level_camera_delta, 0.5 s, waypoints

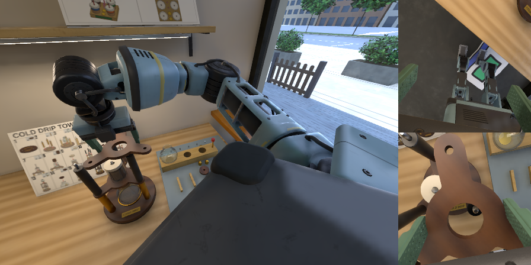R -238 289 312, -9 97 24, 92 -1 38, 91. L -323 167 -24, 0 100 0, 64 0 77, 110. Base. Head -50 38. Camera 635, 0 62 79, 100 0 0

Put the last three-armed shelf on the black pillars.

R468507485500499501490 L500500500500500500500 B500500500 E500500
